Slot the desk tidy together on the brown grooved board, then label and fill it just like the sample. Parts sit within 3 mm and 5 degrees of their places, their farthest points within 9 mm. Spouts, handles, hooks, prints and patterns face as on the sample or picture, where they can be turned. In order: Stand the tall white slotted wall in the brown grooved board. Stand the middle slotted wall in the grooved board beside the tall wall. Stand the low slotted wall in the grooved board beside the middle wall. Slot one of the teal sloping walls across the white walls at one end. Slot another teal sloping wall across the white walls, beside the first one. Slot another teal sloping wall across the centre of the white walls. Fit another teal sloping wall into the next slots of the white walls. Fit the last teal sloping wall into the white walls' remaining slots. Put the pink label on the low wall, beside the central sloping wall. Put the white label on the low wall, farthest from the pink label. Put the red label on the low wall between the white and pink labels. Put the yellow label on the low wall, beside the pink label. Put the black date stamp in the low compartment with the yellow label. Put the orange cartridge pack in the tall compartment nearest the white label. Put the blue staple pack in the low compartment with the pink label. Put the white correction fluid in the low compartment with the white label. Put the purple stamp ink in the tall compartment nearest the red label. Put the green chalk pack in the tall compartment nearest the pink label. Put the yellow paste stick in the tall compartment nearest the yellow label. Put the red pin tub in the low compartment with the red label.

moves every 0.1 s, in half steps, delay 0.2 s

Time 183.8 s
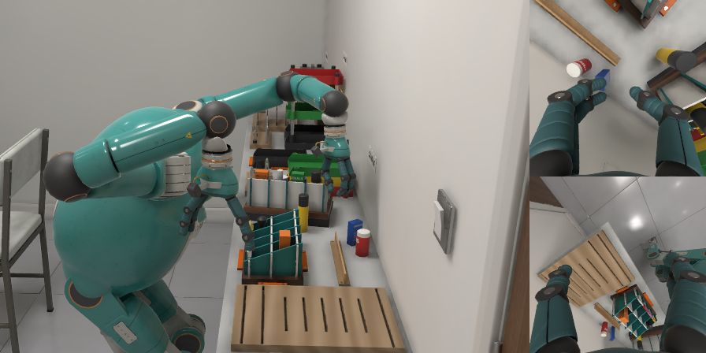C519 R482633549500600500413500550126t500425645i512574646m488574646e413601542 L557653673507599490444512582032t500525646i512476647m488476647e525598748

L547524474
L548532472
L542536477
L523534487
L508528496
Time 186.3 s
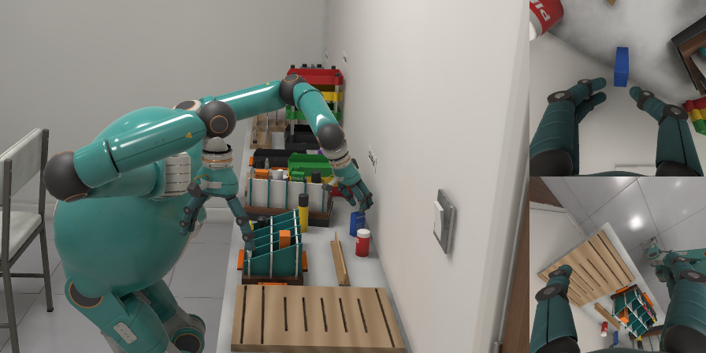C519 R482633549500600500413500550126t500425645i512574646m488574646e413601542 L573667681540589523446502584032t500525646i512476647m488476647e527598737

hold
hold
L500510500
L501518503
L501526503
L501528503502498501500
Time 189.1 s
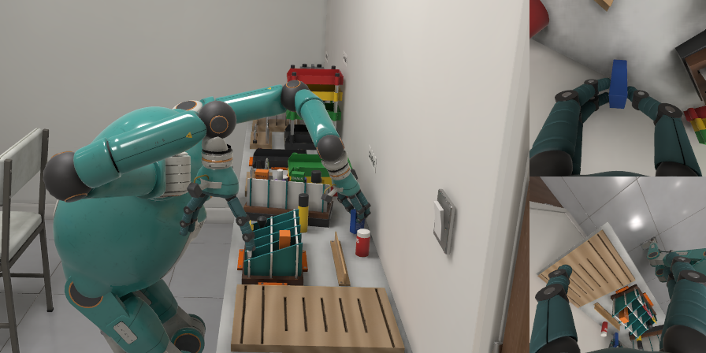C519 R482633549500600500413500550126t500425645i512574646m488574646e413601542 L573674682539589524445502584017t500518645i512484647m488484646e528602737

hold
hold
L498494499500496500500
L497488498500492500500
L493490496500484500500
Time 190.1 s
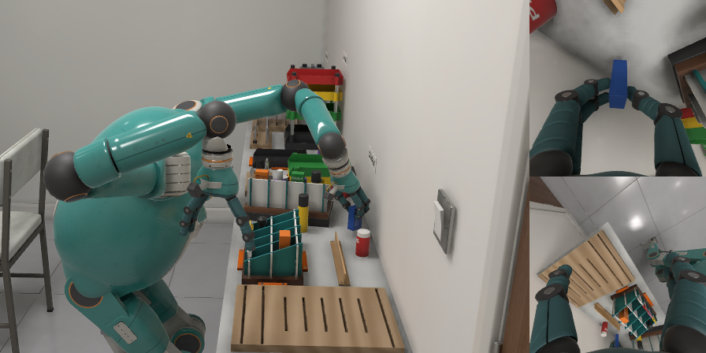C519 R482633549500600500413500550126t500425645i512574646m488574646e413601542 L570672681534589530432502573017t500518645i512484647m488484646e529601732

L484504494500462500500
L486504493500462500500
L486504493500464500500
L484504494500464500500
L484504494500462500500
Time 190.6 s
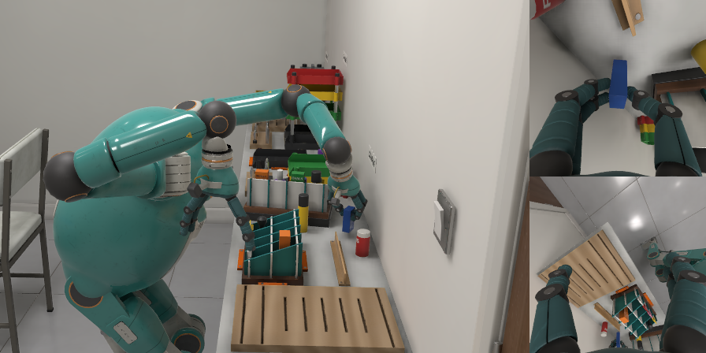C519 R482633549500600500413500550126t500425645i512574646m488574646e413601542 L565673679520589541409502541017t500518645i512484647m488484646e529604723

L486504493500462500500
L487504494500464500500
L487506494500468500500
L491508496500476500500
L492508497500482500500
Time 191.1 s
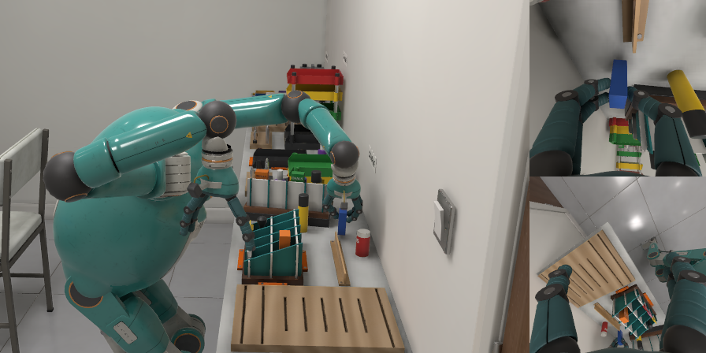C519 R482633549500600500413500550126t500425645i512574646m488574646e413601542 L561674677505589545400502507017t500518645i512484647m488484646e529607717

L496512499
L498514499500496500500
L500508500
hold
hold
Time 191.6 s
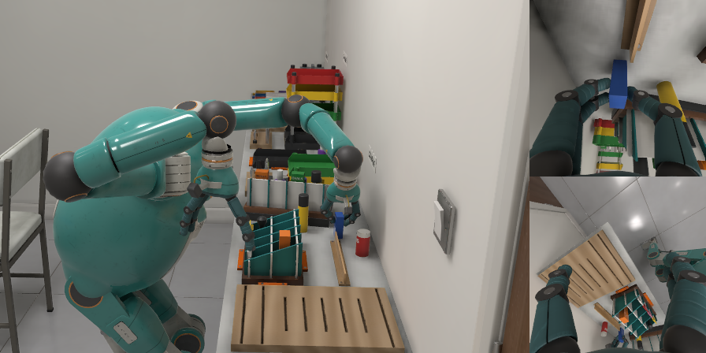C519 R482633549500600500413500550126t500425645i512574646m488574646e413601542 L560676677500589546400502496017t500518645i512484647m488484646e529609716

Lt500492498i500507498m500506499
Lt500497499i500502499m500502499
L501500498t500501500i500499500m500499500
L501498498t500502500i500498500m500498500
L500488500t500503500i500497500m500497500
L500476500t500504500i500496500m500496500e496476499
L500466500t500505500i500493500m500494500e492462497
L500462500498500499500i500495500e493462500
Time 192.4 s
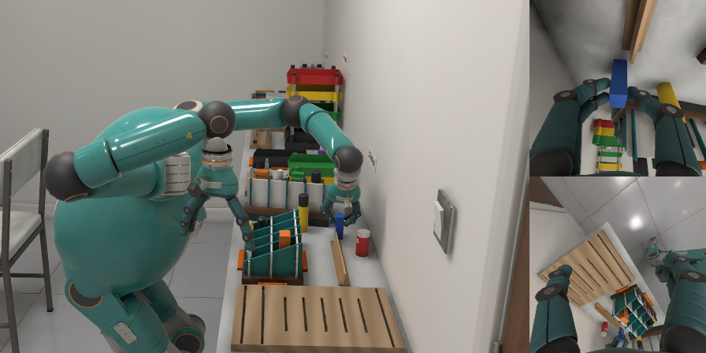C519 R482633549500600500413500550126t500425645i512574646m488574646e413601542 L560675677500589546400502495023t500521646i512481647m488481647e529607716

L499464502489500498500e494466523
L499470502479502495500e498470547
L498476506471502493500
L499472504467502492500
L498478506464502493500
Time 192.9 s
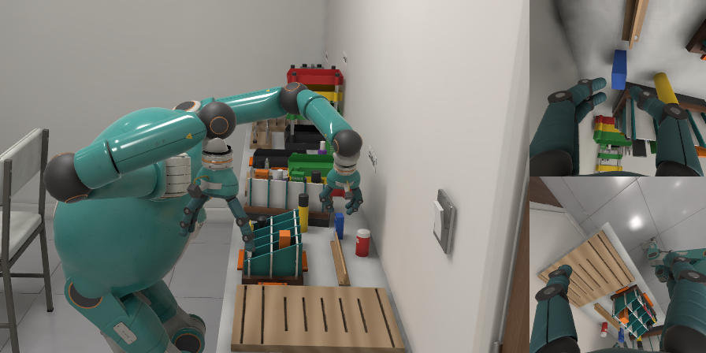C519 R482633549500600500413500550126t500425645i512574646m488574646e413601542 L560666676503593536400505496032t500525646i512476647m488476647e528598725

L499476504465502491500
L499484504470502492500e493508572
L498494503475502495500e495512554
L498510503485500497500
L500520500
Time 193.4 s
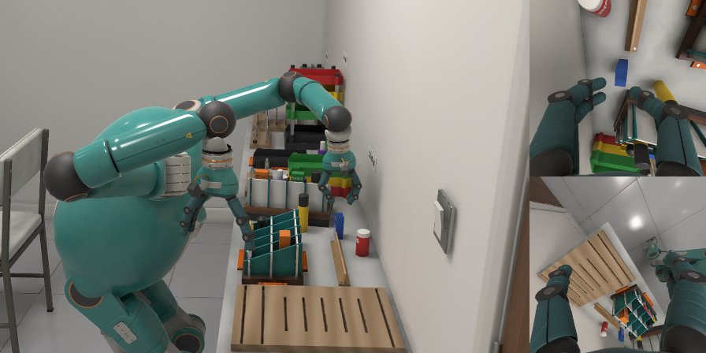C519 R482633549500600500413500550126t500425645i512574646m488574646e413601542 L559661677511599506401511496033t500526646i512476647m488476647e526598744

L500520500
hold
hold
L500510500500502500500
L502520501
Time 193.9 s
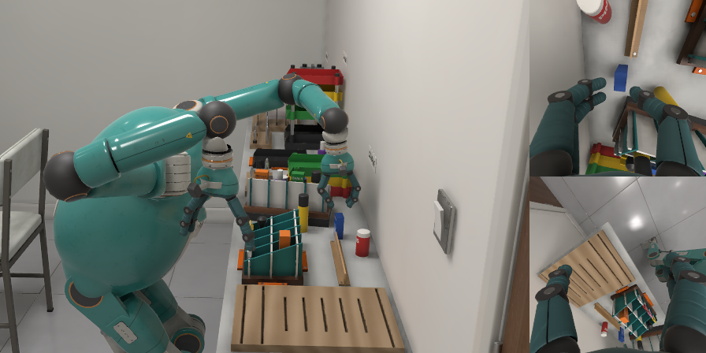C519 R482633549500600500413500550126t500425645i512574646m488574646e413601542 L559664677512599502401512495033t500526646i512476647m488476647e526599746

L502528501
L500528500
L498526499
L500522500
hold
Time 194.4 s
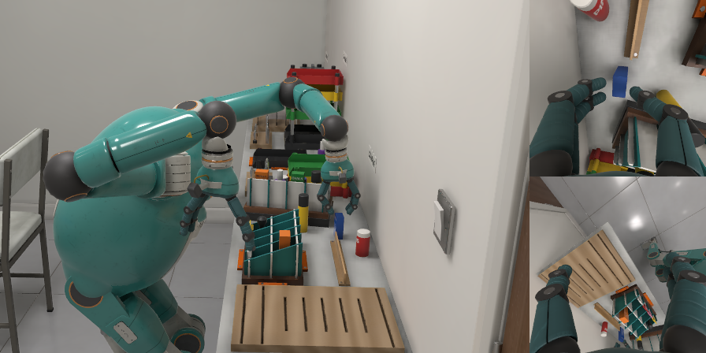C519 R482633549500600500413500550126t500425645i512574646m488574646e413601542 L559670677512599502401512496033t500526646i512476647m488476647e527602746

L500504500
hold
Lt500494500i500506500m500505500
hold
Li500506500m500505500
Lt500494500i500506500m500505500
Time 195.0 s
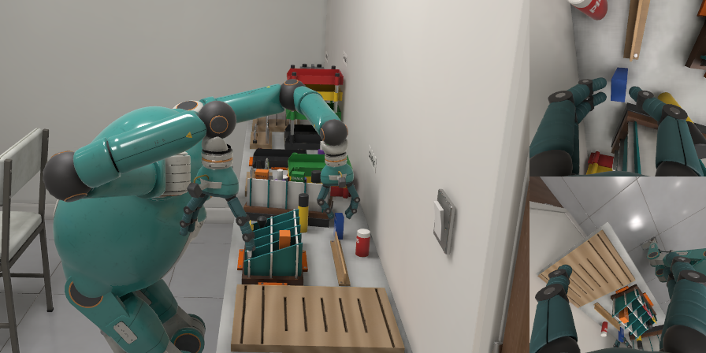C519 R482633549500600500413500550126t500425645i512574646m488574646e413601542 L560672677512599502401512496028t500523646i512478647m488477647e527603746

Lt500494500i500506500m500505500
Lt500499500i500502500m500505500
Lt500497499i500503499m500502500
Lt500493497i500506497m500504498
Lt500489496i500508497m500506498
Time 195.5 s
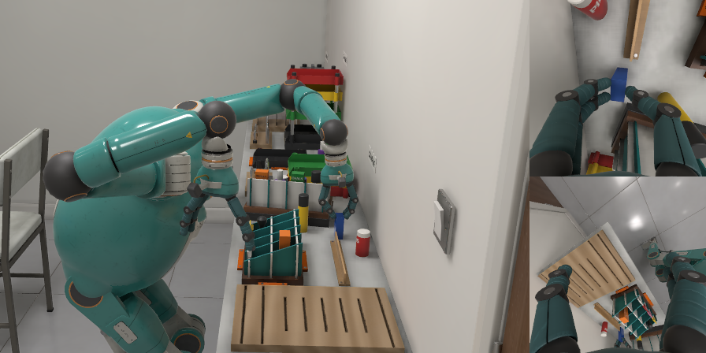C519 R482633549500600500413500550126t500425645i512574646m488574646e413601542 L560672677512599502401512496019t500519646i512483648m488483647e527603746

Lt500488495i500509497m500507497
L500496500
L500490500t500489496
L500484500m500508497
L500484500
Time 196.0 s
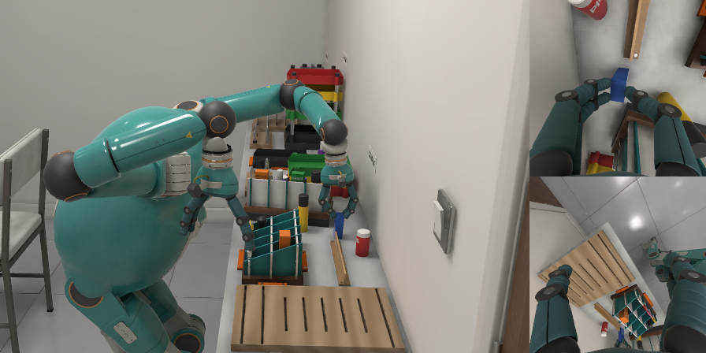C519 R482633549500600500413500550126t500425645i512574646m488574646e413601542 L560671677512599502401512496017t500517645i512483647m488483647e527603746

L500488500
L500494500
hold
hold
L498488499500502500500
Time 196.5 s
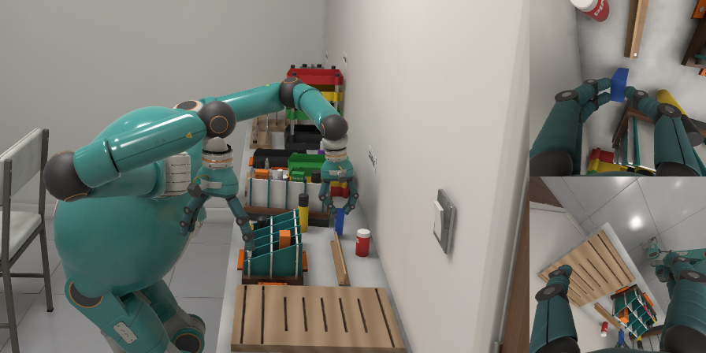C519 R482633549500600500413500550126t500425645i512574646m488574646e413601542 L560668677512599501401512496017t500517645i512483647m488483647e527602746

L493474496
L479458488
L464444478
L454430472
L446422466500502500500
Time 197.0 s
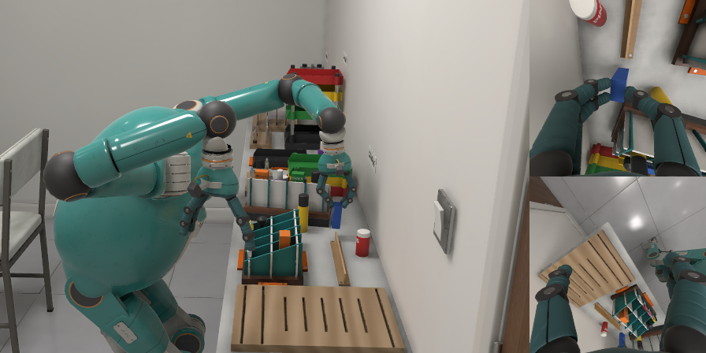C519 R482633549500600500413500550126t500425645i512574646m488574646e413601542 L555660675512599501401512497017t500517645i512483647m488483647e526597745

L436426459e486450471
L427438454e486452464
L418460450501502503500e491466460
L413478446t500496499i500505499m500503500e492472454
L413494446500502500500t500504504i500499502m500498503e493478449
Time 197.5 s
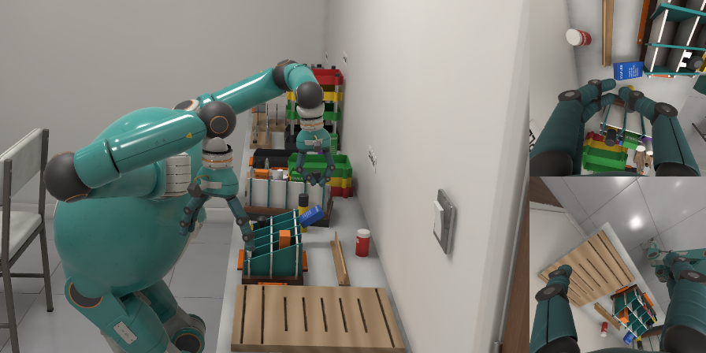C519 R482633549500600500413500550126t500425645i512574646m488574646e413601542 L539643665512599501401512498001t500508642i512491645m488489644e523587739

L446498466500502500500t500503503i500500502m500499502e496488466
Lt500501503i500501502m500501502e498496489
L500502500t500497501i500504501m500504501
Lt500496500i500504500m500504500
Lt500496500m500505500
